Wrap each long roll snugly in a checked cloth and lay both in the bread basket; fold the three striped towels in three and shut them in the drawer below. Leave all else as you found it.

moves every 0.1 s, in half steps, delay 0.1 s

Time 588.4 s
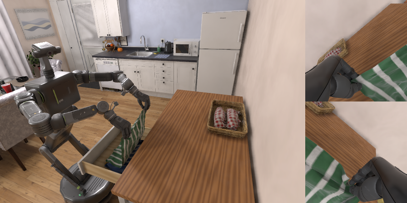C528 R451660448513599494591486462000t515537625i522550626m504548626r488547622l472549610e352614420 L476654510513599495408514538000t514458624i523450626m505451626r488453622l472451609e416617595

R475516508499500498500 L476516510
R473514509 L474514511499500498500
R473514509499500498500 L474512511
R472514510499500498500 L472512510499500498500
R472514510e487506490 L472512510499500498500
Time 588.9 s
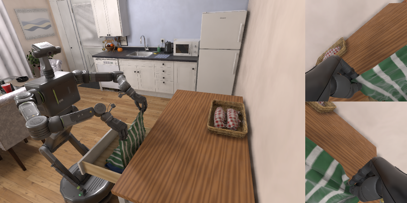C528 R445664451515599494591484462000t515537625i522550626m504548626r488547622l472549610e349617418 L470658512514599494409516537000t514458624i523450626m505451626r488453622l472451609e414620600

R472512510499500498500e490502491 L472512512
R472510510 L472512510499500498500
R472512510499500498500 L472514510
R472512510499500498500 L472510510499500498500
R472512510 L472510512
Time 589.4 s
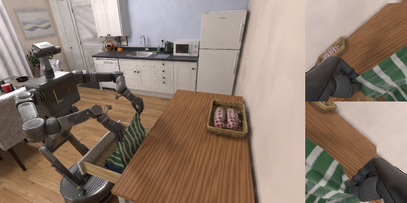C528 R438668453517598493591482462000t515537625i522550626m504548626r488547622l472549610e346618415 L463661514516598493409518537000t514458624i523450626m505451626r488453622l472451609e413622604

R472512510499500498500 L472512512499500498500
R472510510 L472512512499500498500
R472510510499500498500 L472510510499500498500
R472510510499500498500 L472510510499500498500
R472510510 L472510510499500498500
